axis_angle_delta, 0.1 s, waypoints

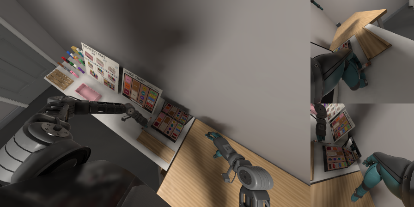R 379 -233 263, 0 1 -100, 70 71 1, 96, tips 15 -12 123, 21 106 124, 4 106 125, -13 107 122. L 272 208 7, 0 -1 -100, -1 100 -1, 9, tips 17 -30 106, 17 -65 109, 6 -44 74, -10 -40 66. Base. Head 35 69. Camera 206 32 896, 30 21 -93, 57 -82 0

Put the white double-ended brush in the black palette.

right position: 0.0 0.0 0.0; rotation: -0.01 -0.25 -0.97 0.7; thumb: 0.0 0.0 0.0; index: 0.0 0.0 0.0; ring: 0.0 0.0 0.0
left position: 0.8 -0.9 0.8; rotation: 0.30 -0.78 0.55 0.2; gripper: 0.8; thumb: 0.0 0.0 0.0; index: -0.1 0.0 0.0; middle: 0.1 0.0 -0.1; ring: 0.0 0.0 -0.1
base: 0.0 0.0 0.0
